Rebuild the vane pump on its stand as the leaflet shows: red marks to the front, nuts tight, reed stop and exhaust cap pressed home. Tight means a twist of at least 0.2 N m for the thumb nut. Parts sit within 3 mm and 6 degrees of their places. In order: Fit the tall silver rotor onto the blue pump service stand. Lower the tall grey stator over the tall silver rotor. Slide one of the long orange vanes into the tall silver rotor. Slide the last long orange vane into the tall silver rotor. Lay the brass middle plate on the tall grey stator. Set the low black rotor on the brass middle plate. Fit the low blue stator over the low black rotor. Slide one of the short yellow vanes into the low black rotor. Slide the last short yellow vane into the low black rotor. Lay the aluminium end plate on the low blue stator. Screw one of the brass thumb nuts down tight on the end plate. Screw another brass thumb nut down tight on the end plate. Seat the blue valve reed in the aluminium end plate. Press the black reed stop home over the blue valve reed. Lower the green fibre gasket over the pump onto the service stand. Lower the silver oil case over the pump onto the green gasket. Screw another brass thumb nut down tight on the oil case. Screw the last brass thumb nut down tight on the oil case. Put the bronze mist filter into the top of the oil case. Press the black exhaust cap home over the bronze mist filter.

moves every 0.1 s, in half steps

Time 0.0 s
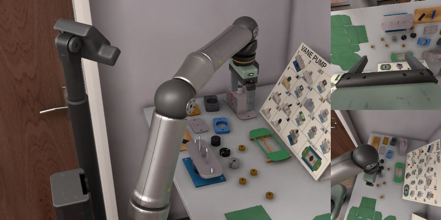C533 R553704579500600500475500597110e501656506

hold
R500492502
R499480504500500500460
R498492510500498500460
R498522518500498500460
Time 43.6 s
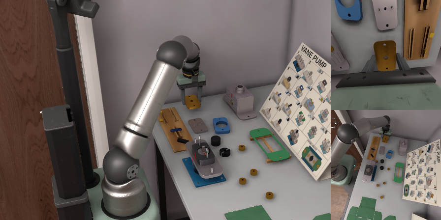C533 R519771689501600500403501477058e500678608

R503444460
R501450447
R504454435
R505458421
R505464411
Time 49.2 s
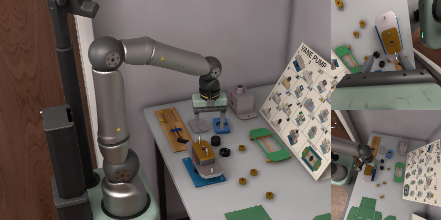C533 R531744599500600500400500500072e455650560

R542534544502532500500
R547550547502536500500
R545562549500540500482
R538570543500540498500
R532572533500538498500
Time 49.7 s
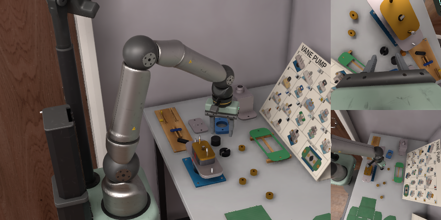C533 R542760611500600500406500535054e478653565

R522568521500528500500
R513564515500518500500
R507548508500510498500e538514506
R503534503
R500518498
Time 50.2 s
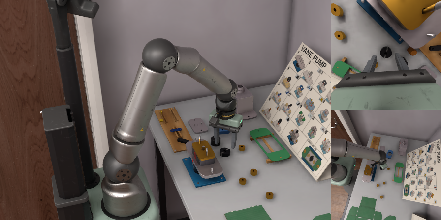C533 R545774613500600500412500547054e492657568

hold
hold
hold
R500512500
R502526500
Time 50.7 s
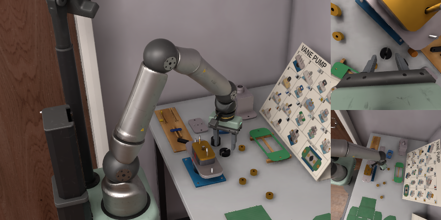C533 R545776613500600500412500547054e493657569

R502532502
R500530502
R500524500
R500518500
R500510500
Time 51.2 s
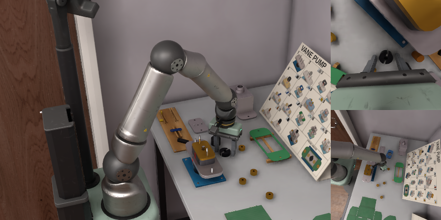C533 R545782614500600500412500547054e497660571

R500504500502500500460
R498500500502500500460
R500500500500500500461
hold
R500496500
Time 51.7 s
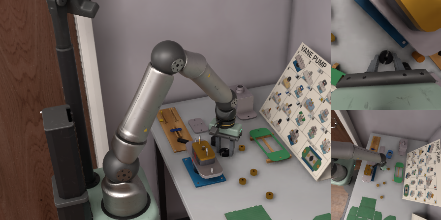C533 R545783614500600500412500547039e498660571

R500482500
R500464500500498500500
R497442497500490500500
R493426492500480500500
R488422487500466500500
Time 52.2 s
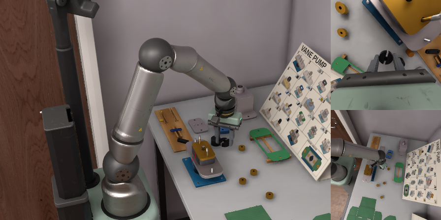C533 R544768613500600500407500536039e489656567

R483426482500452500500
R475430474498444500500
R468436467498444500500
R463444461500444502500
R460452457500444502500
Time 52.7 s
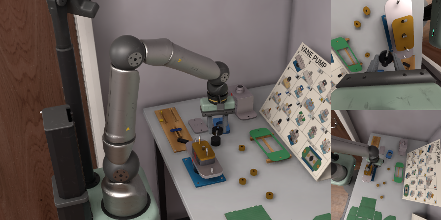C533 R536751604500600500401500484039e469651562

R457460454500444500500
R455468453500446500500
R458482456498456500500
R465500462498468502500
R477522475500478502500
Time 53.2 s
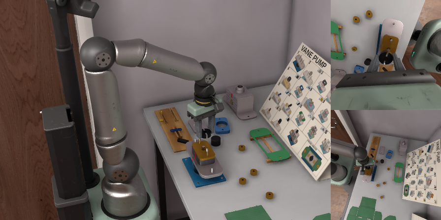C533 R525746592500600500416500446039e449650561

R487536485500486500500
R493536492
R497528497
R500516500
R500504500
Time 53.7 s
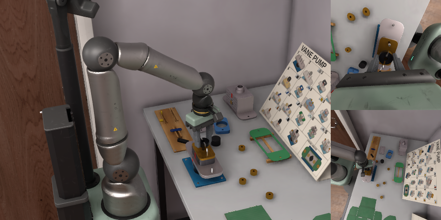C533 R524754591500600500418500443039e451650561

hold
hold
R500504500
R500508500
R500510500
R500510502
